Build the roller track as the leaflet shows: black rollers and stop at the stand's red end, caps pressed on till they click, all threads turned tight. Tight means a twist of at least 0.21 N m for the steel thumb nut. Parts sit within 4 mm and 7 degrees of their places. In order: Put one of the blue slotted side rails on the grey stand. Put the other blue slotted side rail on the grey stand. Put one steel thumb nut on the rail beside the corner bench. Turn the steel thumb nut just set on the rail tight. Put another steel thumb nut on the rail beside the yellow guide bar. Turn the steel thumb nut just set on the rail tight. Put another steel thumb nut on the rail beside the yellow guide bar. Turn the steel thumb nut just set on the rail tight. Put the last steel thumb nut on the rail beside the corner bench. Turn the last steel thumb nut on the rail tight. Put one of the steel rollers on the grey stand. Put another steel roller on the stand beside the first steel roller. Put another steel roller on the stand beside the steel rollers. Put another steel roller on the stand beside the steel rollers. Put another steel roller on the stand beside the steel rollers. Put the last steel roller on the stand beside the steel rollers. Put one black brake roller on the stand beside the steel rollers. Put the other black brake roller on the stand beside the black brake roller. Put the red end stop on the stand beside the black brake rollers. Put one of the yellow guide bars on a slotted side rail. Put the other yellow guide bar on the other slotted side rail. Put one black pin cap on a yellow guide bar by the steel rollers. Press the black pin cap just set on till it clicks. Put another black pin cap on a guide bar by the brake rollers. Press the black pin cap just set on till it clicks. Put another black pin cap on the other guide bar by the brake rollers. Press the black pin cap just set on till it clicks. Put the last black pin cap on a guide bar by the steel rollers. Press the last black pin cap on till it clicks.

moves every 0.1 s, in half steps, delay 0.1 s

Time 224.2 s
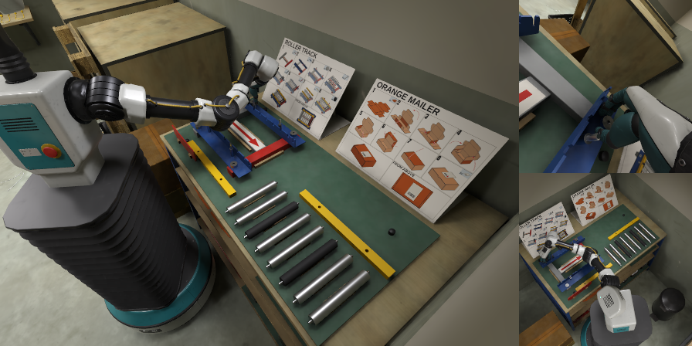C547 R481674525500600500430500571024t516529624i524565625m507571626r490541566l479539560e459629442

R520496509m499493498
R523496508m499494498
R516496514i498494499m500498499
R503496520i498491498m500502500
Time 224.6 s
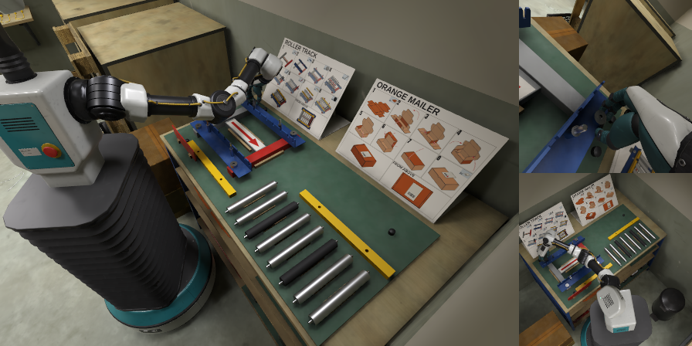C547 R485674529499600500430499572024t515528624i525572627m506563625r490541566l479539560e455628451

R476496519i498491498m501503501
R457494512i499497499
R469494491i500501501
R490494473i501502501
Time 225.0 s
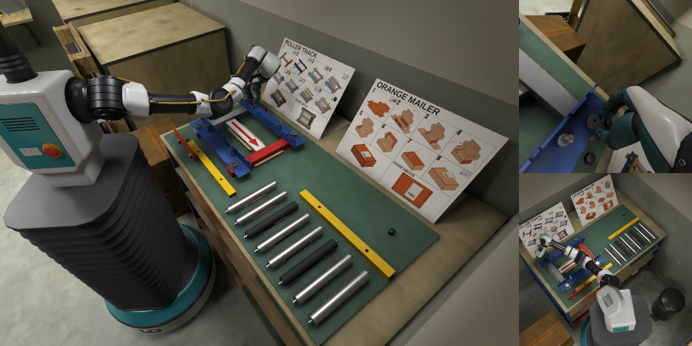C547 R482674533500600500430500572022t514527625i523563625m506565625r490541566l479539560e453629454

R492496469t505503500
R483494475t507503500
R471496485t507504500i500501500
R465496496t507506499
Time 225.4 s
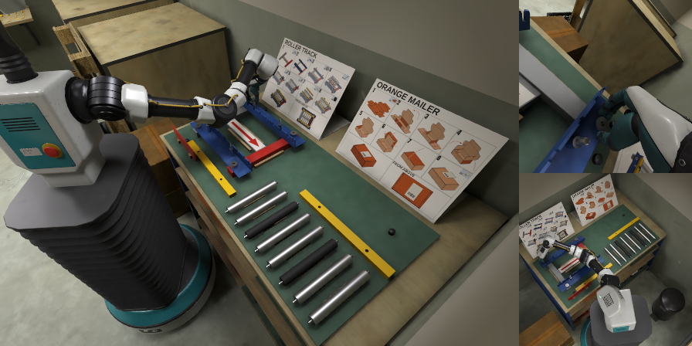C547 R480674528501600500430500572025t511525625i524565626m507565625r490541566l479539560e457630445

R482496491t505508499
R503496484t502509498
R508496484t500507498
Rt498502499
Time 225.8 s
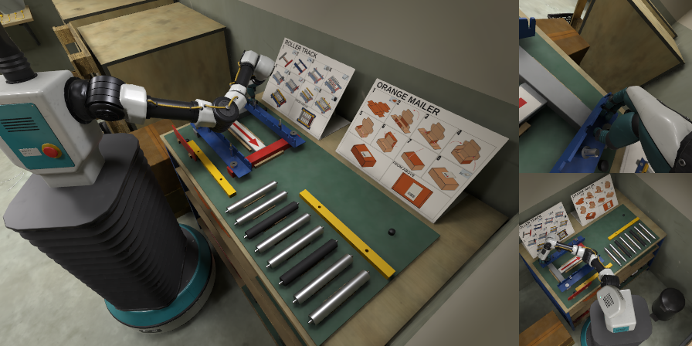C547 R477674526500600500430500572021t519529624i523565626m507565625r490541566l479539560e459630441

Rt497498501
Rt497496501
R499496496
R508496488500498500500
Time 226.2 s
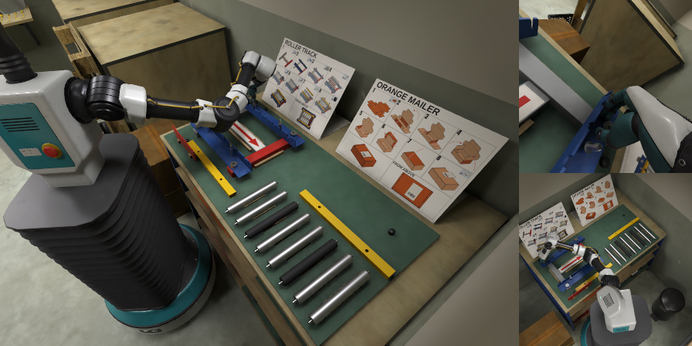C547 R478674526500600500430500572021t516529624i524565626m507565625r490541566l479539560e460630440

R519496483
R519496494
R516496508
R515498516m499492498
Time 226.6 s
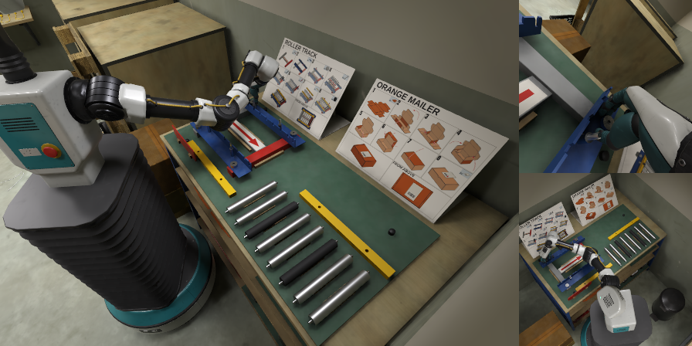C547 R481674525500600500429500571026t515528624i524565626m507572627r490541566l479539560e460629440

R516496514m499491497
R522496510m499491497
R523496508i499496499m499493498
R516496514i498492498
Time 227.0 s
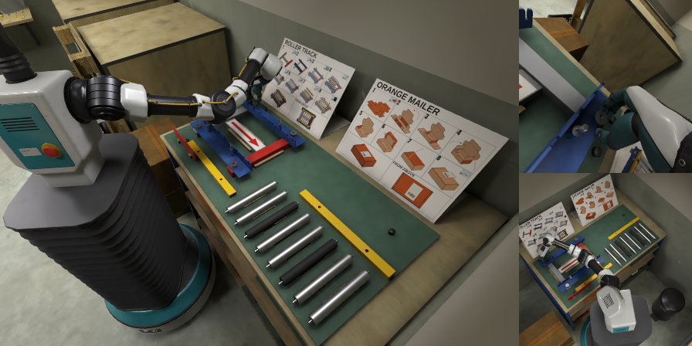C547 R484674528499600500430499571025t515528624i525572627m506563624r490541566l479539560e456629449

R503496520i498490498m500502501
R479494518i499490498m500504501
R459494509i500497499
R472494488i500501500
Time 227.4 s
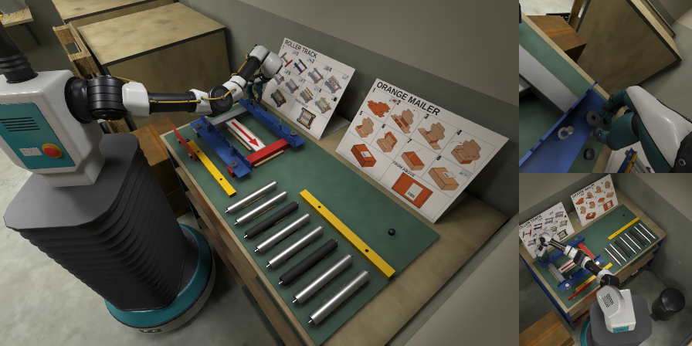C547 R484674533500600500430500571020t515528624i523562625m506564625r490541566l479539560e453627457

R490494473500500500500i500503501
R494496470
R484496473t504502500
R471496485t505503500
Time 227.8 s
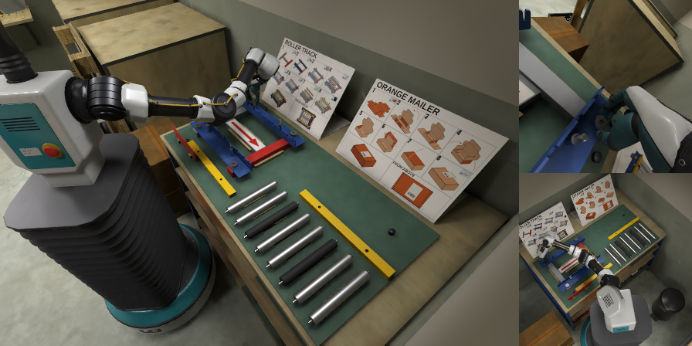C547 R481674528500600500430500571024t513526625i523565625m506565625r490541566l479539560e456630448

R470494496
R482496491t503505499
R500496483t502507499
R514496478t501506499
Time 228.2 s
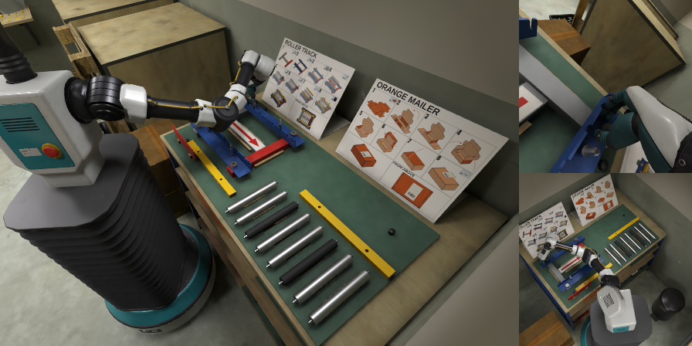C547 R477674526500600500430500571023t517527625i523565625m506565625r490541566l479539560e458631442

R522496480t499501500i501500500
R521496495t498498500
R517496510m500496499
R517498517m500493498
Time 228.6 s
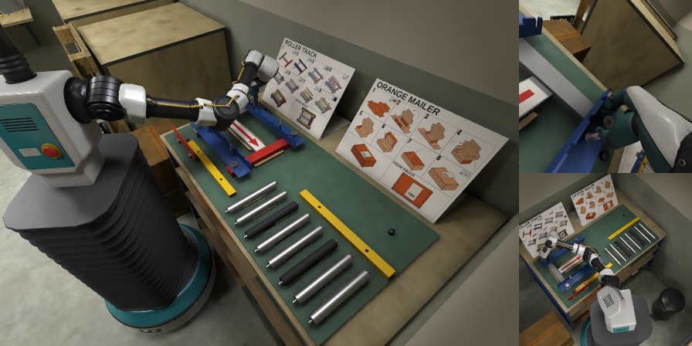C547 R481674525499600500429500571024t516529624i524565625m507572627r490541566l479539560e460629441

R516498514m500491498
R522496510m500492498
R523496508m500493498
R511496510i498493498
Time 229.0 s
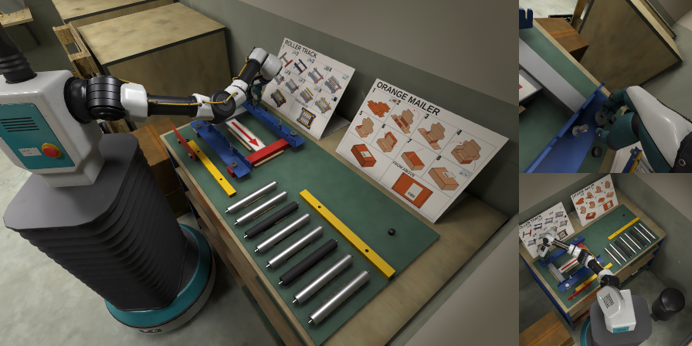C547 R484674528499600500429499571025t516528624i526572627m507564625r490541566l479539560e456629449

R497496516t499495500i497495498m500506500
R492494510501492498500i498496498m500508501
R489494500500484500500i499499499
R484496490500476500500t500499500i500502500m500503501
